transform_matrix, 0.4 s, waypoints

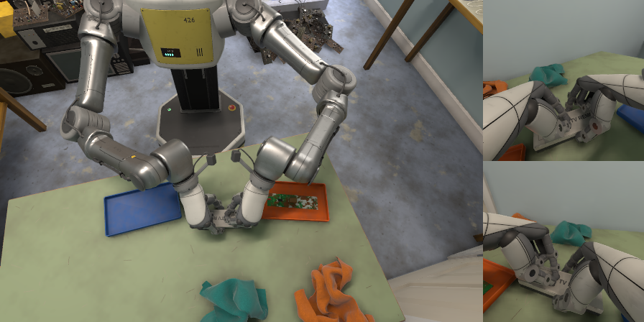R 737 118 26, 4 50 -87, 100 -6 1, 29, tips 13 19 134, 17 79 136, 7 49 68, -11 46 61. L 735 140 41, -3 -48 -88, -100 6 0, 0, tips 18 -43 132, 21 -54 134, 7 -47 70, -11 -46 61. Base. Camera 900 137 742, -43 7 -90, 7 100 4
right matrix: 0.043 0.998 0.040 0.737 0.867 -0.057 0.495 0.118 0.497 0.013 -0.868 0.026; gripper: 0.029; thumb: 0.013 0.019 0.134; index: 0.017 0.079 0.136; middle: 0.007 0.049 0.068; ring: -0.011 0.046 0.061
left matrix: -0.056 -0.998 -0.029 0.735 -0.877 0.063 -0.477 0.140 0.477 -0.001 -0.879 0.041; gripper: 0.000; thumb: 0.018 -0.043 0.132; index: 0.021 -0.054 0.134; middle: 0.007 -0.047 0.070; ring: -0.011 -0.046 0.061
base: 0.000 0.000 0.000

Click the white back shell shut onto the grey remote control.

right matrix: 0.044 0.998 0.035 0.740 0.867 -0.056 0.495 0.119 0.496 0.009 -0.868 0.026; gripper: 0.014; thumb: 0.011 0.030 0.132; index: 0.018 0.064 0.133; ring: -0.011 0.047 0.061
left matrix: -0.052 -0.998 -0.032 0.739 -0.879 0.061 -0.473 0.142 0.474 0.003 -0.880 0.048; thumb: 0.019 -0.052 0.129; index: 0.021 -0.048 0.132; middle: 0.007 -0.048 0.068; ring: -0.011 -0.046 0.060
